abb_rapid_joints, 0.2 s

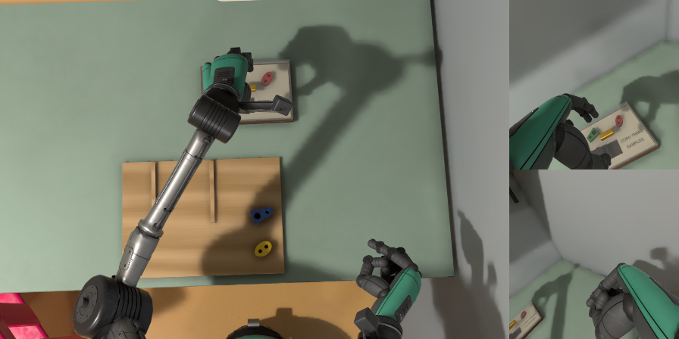R joints 46 -1 -79 96 -3 -60 120, 392 286 201, 9 80 -59, 99 -12 0, 0, tips 21 44 80, 17 48 124, 6 44 74, -10 40 66, -22 39 60. L joints -11 38 38 95 25 -68 39, 373 643 116, 16 -8 -98, -49 -87 -1, 60, tips 15 -9 124, 24 -84 125, 7 -84 125, -10 -40 66, -21 -39 59. Torso joints 340. Base. Camera 177 302 1352, 10 16 -98, 85 -53 0
T_ROB_R: MoveAbsJ [45.6,-0.6,-78.6,95.8,-3.2,-60.1,120.0], vmax, fine, tool0;
T_ROB_R: g_MoveTo 0.0;
T_ROB_R: Set_thumb [21.0,44.5,80.0];
T_ROB_R: Set_index [17.3,48.1,124.3];
T_ROB_R: Set_middle [5.7,44.0,74.4];
T_ROB_R: Set_ring [-10.3,40.2,66.2];
T_ROB_R: Set_little [-22.4,38.6,60.0];
T_ROB_L: MoveAbsJ [-10.6,37.8,37.6,94.8,24.8,-68.1,38.6], vmax, fine, tool0;
T_ROB_L: g_MoveTo 59.9;
T_ROB_L: Set_thumb [15.0,-9.4,124.3];
T_ROB_L: Set_index [24.0,-84.1,125.3];
T_ROB_L: Set_middle [6.7,-84.5,125.4];
T_ROB_L: Set_ring [-9.6,-40.3,65.6];
T_ROB_L: Set_little [-21.4,-39.3,59.4];
Set_torso [340.2];
Set_base [0.0,0.0,0.0];

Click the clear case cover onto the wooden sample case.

T_ROB_R: Set_thumb [20.9,44.4,80.0];
T_ROB_R: Set_index [17.2,48.5,124.4];
T_ROB_R: Set_middle [5.7,44.0,74.3];
T_ROB_R: Set_little [-21.8,38.6,60.8];
T_ROB_L: MoveAbsJ [-15.4,31.8,45.9,102.2,32.6,-66.5,36.2], vmax, fine, tool0;
T_ROB_L: Set_thumb [15.1,-9.5,124.4];
T_ROB_L: Set_index [23.9,-83.6,125.2];
T_ROB_L: Set_middle [6.6,-84.4,125.4];
T_ROB_L: Set_ring [-9.7,-40.2,65.4];
T_ROB_L: Set_little [-21.3,-39.4,59.4];
